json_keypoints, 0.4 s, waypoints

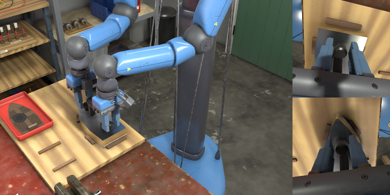R 416 -177 867, 0 0 -100, -96 27 0, 32. L 462 -22 865, 0 0 -100, 96 -26 0, 32. Base. Camera 1129 570 1623, -67 -45 -59, -55 84 -1
{"right": {"points": [416.2, -177.3, 986.7, 441.0, -184.2, 866.7, 391.3, -170.4, 866.7]}, "left": {"points": [461.8, -21.9, 985.5, 487.3, -28.4, 865.6, 437.4, -14.7, 865.4]}, "base": [0.0, 0.0, 0.000]}

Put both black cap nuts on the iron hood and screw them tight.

{"right": {"points": [422.8, -176.9, 986.1, 438.3, -169.6, 866.1, 406.9, -184.0, 866.2]}, "left": {"points": [455.6, -23.2, 985.3, 471.7, -15.2, 865.4, 440.2, -29.9, 865.2]}, "base": [0.0, -0.2, 0.000]}
